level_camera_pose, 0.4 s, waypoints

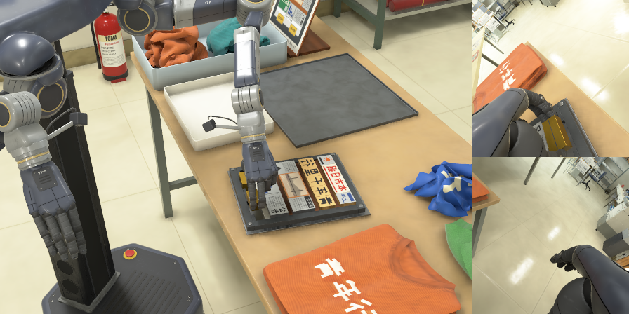R -341 797 857, 0 100 0, 52 0 -86, 96, tips 15 -12 123, 21 106 124, 4 106 125, -13 107 122, -28 104 102. L 6 1006 1184, 0 100 0, -20 0 98, 46, tips 15 -15 125, 24 -76 125, 6 -76 125, -11 -42 56, -22 -42 51. Base. Camera 1063, -2 60 80, 100 4 0
R415699464500600500552500414096t500500500i500500500m500500500r500500500l500500500 L502751546500600500480500598046t500500500i500500500m500500500r500500500l500500500 B500500500

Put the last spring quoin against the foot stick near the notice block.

L502752546500600500480500598031t501488499i500506499m500505499
